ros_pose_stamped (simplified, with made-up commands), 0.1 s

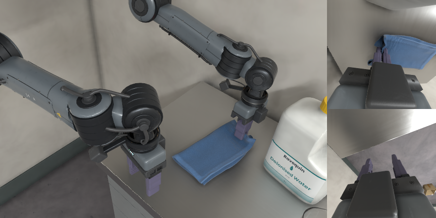R 378 -105 952, 0 0 -100, 99 -17 0, 58. L 422 251 853, -1 -9 -100, -9 -99 9, 7. Base. Camera 671 -366 1521, -50 54 -68, 73 69 2
right_pose: {position: {x: 0.3785, y: -0.1048, z: 0.9518}, orientation: {x: -0.765, y: -0.644, z: -0.001, w: 0.000}}
right_gripper: {position: 0.0578}
left_pose: {position: {x: 0.4216, y: 0.2506, z: 0.8534}, orientation: {x: 0.998, y: -0.046, z: -0.001, w: 0.047}}
left_gripper: {position: 0.0069}
base: {forward: 0.0000, left: 0.0000, turn_left: 0.000}

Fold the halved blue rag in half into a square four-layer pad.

right_pose: {position: {x: 0.3785, y: -0.1045, z: 0.9520}, orientation: {x: -0.765, y: -0.644, z: -0.001, w: 0.000}}
left_pose: {position: {x: 0.4182, y: 0.2293, z: 0.8864}, orientation: {x: 0.998, y: -0.055, z: -0.001, w: 0.035}}
left_gripper: {position: 0.0067}
base: {forward: -0.0001, left: 0.0000, turn_left: 0.000}
